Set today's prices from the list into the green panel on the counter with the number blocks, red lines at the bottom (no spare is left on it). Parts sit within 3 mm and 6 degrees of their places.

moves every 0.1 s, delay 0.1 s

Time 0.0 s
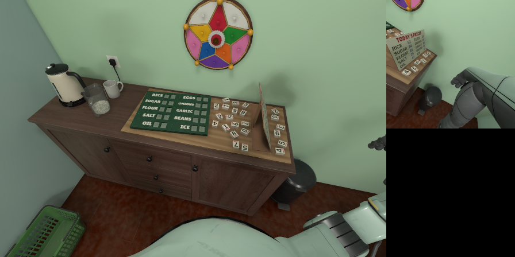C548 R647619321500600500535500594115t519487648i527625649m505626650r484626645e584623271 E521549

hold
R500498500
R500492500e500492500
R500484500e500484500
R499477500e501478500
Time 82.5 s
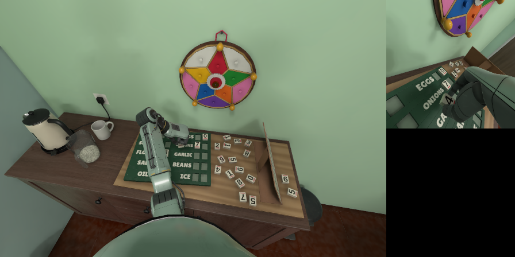C548 R480683388501600502598499518012t520535649i521579650m508554576r487552568e478651297 E484549

R470511516499511501500
R473511515499510501500
R477511513499509501500
R481511511499508500500
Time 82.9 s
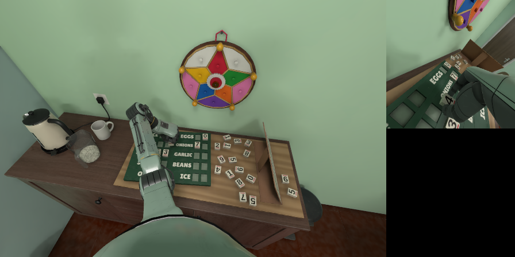C548 R467688395501600500600499501012t520535649i521579650m508554576r487552568e470639309 E484549

R487510507500505500500
R493508503500502501500
R498505500500501501500
hold
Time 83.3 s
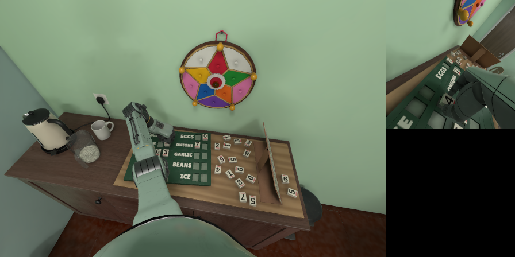C548 R462692397501600499600499494012t520535649i521579650m508554576r487552568e465630316 E484549

hold
hold
R500501500
R500503500
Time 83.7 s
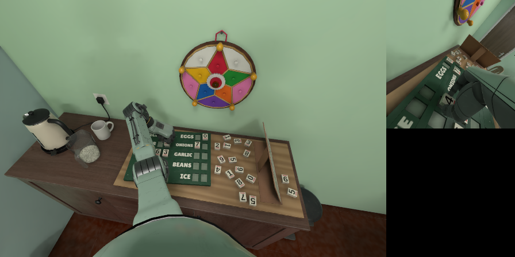C548 R462692398501600500600499494012t520535649i521579650m508554576r487552568e465630316 E484549

R499504500
R499505500
R500506500
R500505500499500500500
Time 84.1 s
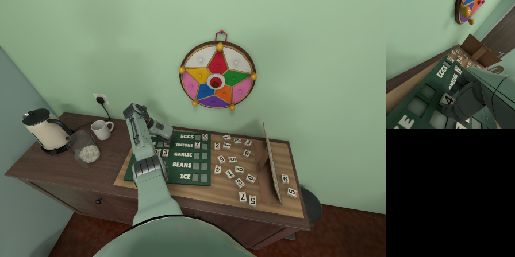C548 R462695398501600500600499494012t520535649i521579650m508554576r487552568e465630316 E484549

R500504500
hold
hold
R500500500
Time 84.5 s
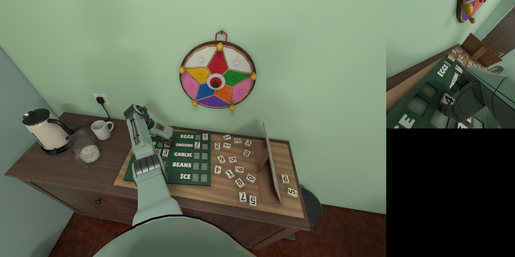C548 R462696398501600499600499494012t520535649i521579650m508554576r487552568e464629317 E484549

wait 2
R500500500
Rt502509498i501491498
Rt500503499i500497499
R500499500t500499500i500501500
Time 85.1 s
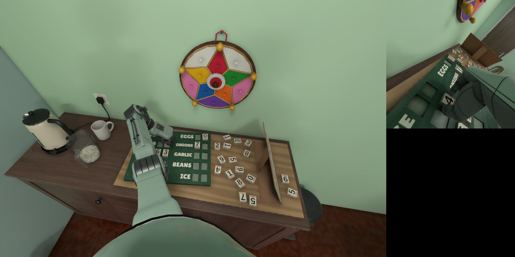C548 R462696398501600499600499494012t520535649i521579650m508554576r487552568e464629317 E484549

hold
Rt500499500i500501500
hold
Rt500497500i500503500
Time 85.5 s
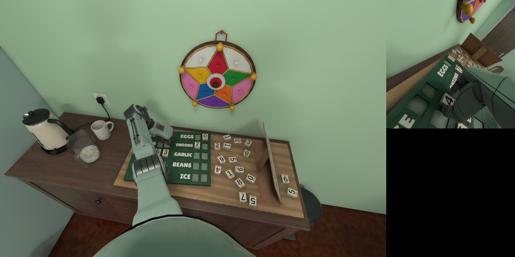C548 R462696398501600499600499494015t520533649i520581650m508554576r487552568e464629317 E484549

Rt500496500i500504500
Rt500496500i500503500m500500501r500499501
Ri500501500m500499506r500498506
Rm500500507
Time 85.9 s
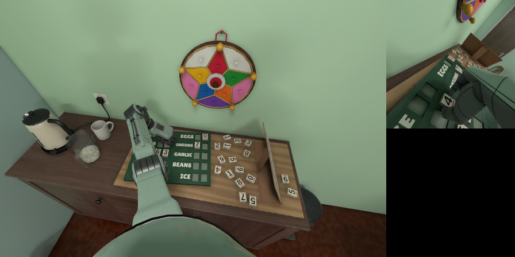C548 R462696398501600499600499494021t520529649i520584650m508554576r487551568e464629317 E484549

Ri499499500m500500507r500499506
R500497500m500500503r500499506
R500492499t499499500m500500503r500499506
R501488499m500500503
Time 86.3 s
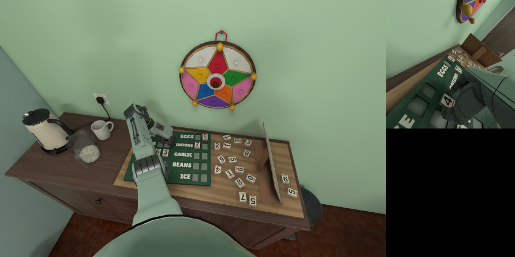C548 R462695398501600499600499494021t520529649i520584650m508553584r487549577e464629317 E484549

R503485500
R509485500m500500503
R517487500
R526491500m500500502
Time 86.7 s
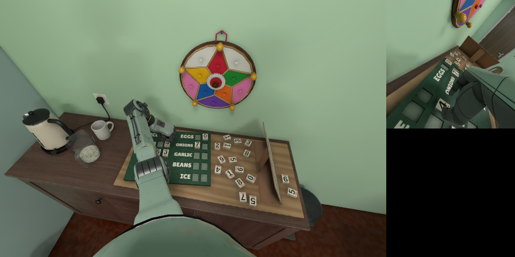C548 R465689397500600499600499494021t519528649i520584650m508553587r487549579e466631316 E484549

R534494499m500500502
R539497499501500500500
R539500500
R533502500
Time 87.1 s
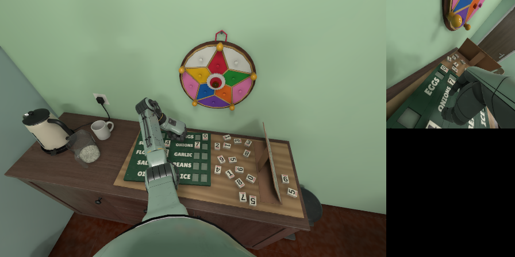C548 R480686397500600500600500494021t519528649i520584650m508553589r487549579e473636314 E484549

R525502500
R516503500
R509502500
R504501500
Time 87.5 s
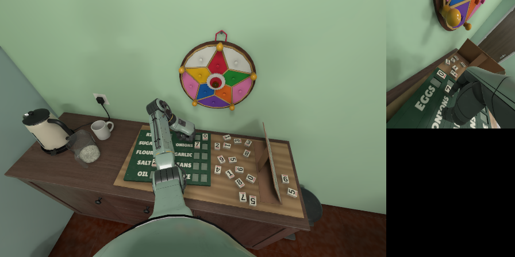C548 R490688397500600500600500494021t519528649i520584650m508553589r487549579e479639312 E484549

hold
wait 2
R500501500
Re500497499
Re500494498
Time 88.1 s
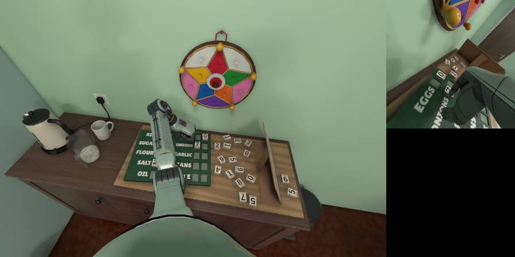C548 R490688398500600500600500494021t519528649i520584650m508553589r487549579e479640312 E484549

Re500491498
Re500489498
Re500486498
Re500484498
